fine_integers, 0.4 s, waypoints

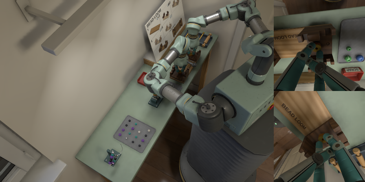R 531 -199 67, 0 0 -100, 69 -72 0, 30, tips 0 34 129, 13 12 155, -15 8 156. L 472 -46 66, -1 0 -100, -70 72 0, 29, tips 0 -34 130, 12 -12 155, -15 -8 155. Base. Camera -197 658 1309, 49 -27 -83, -62 -78 -11
53091,-19857,6694,-29123,-11700,13,2967,0,3403,12945,1293,1196,15485,-1483,801,15585,47240,-4615,6584,11769,-29082,-49,2940,0,-3393,12973,1214,-1219,15531,-1511,-773,15509,0,0,0

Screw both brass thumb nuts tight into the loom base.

53985,-19641,6276,-31343,1601,-20,2593,0,3420,12962,1093,1096,15485,-1183,601,15485,47989,-4230,6224,-955,-31389,-41,2914,0,-3415,13019,1234,-1241,15539,-1411,-773,15509,2,-21,-3
